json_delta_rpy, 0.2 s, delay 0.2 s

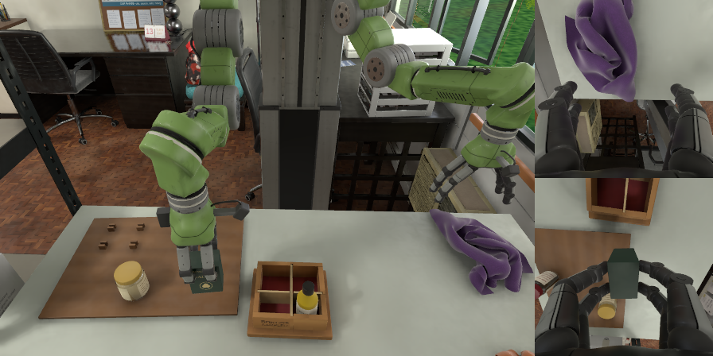R 600 -185 155, 0 0 -100, 99 15 0, 34, tips 18 -25 146, 18 25 146, -18 25 146, -18 -25 146. L 364 384 135, 0 0 -100, 0 -100 0, 126, tips 18 74 147, 18 -74 147, -18 -74 147, -18 74 147. Base. Camera 977 -35 645, -79 -6 -61, -6 100 -2

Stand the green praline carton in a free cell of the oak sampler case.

{"right": {"position": {"x": 3.6, "y": 45.1, "z": -6.6}, "rotation": {"roll": 0.2, "pitch": -0.1, "yaw": -2.0}, "grip": 0.15}, "left": {"position": {"x": 0.0, "y": 0.3, "z": -0.1}}}
